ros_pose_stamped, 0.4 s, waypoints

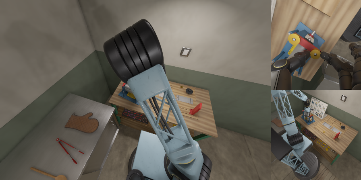R 550 350 1055, 0 -1 -100, -92 -38 0, 26, tips 0 -27 176, 30 95 176, 0 22 178, -30 95 176. Base. Head 17 52. Camera 13 249 1774, 59 17 -79, 29 -96 1
pose: {position: {x: 0.5498, y: 0.3505, z: 1.0555}, orientation: {x: 0.831, y: -0.556, z: 0.005, w: 0.003}}
gripper: {position: 0.0257}
thumb: {thumb_x: 0.0000, thumb_y: -0.0273, thumb_z: 0.1760}
index: {index_x: 0.0303, index_y: 0.0950, index_z: 0.1762}
middle: {middle_x: 0.0000, middle_y: 0.0218, middle_z: 0.1779}
ring: {ring_x: -0.0303, ring_y: 0.0953, ring_z: 0.1758}
base: {forward: 0.0000, left: 0.0000, turn_left: 0.000}
head: {pan: 0.289, tilt: 0.901}

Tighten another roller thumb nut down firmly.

pose: {position: {x: 0.5492, y: 0.3489, z: 1.0555}, orientation: {x: 0.938, y: -0.346, z: 0.006, w: 0.003}}
gripper: {position: 0.0309}
thumb: {thumb_x: 0.0000, thumb_y: -0.0302, thumb_z: 0.1761}
index: {index_x: 0.0303, index_y: 0.0950, index_z: 0.1761}
middle: {middle_x: 0.0000, middle_y: 0.0248, middle_z: 0.1778}
ring: {ring_x: -0.0303, ring_y: 0.0950, ring_z: 0.1760}
base: {forward: -0.0001, left: 0.0001, turn_left: 0.000}
head: {pan: 0.287, tilt: 0.901}
